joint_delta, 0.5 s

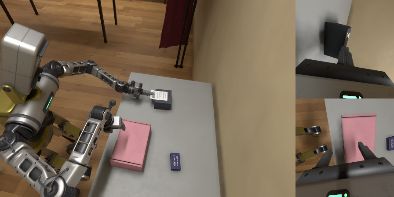R joints 96 37 -80 110 -85 85 -15, 421 -65 185, 14 26 -96, 99 -3 14, 81. L joints 33 51 -48 103 -13 -36 -16, 607 263 82, 98 -7 -20, 20 -2 98, 0. Torso joints 321. Base. Camera 568 -524 977, 1 64 -77, 100 2 3

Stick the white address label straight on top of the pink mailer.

R491512497482474478579459 L553549493578601440454500 B500500500
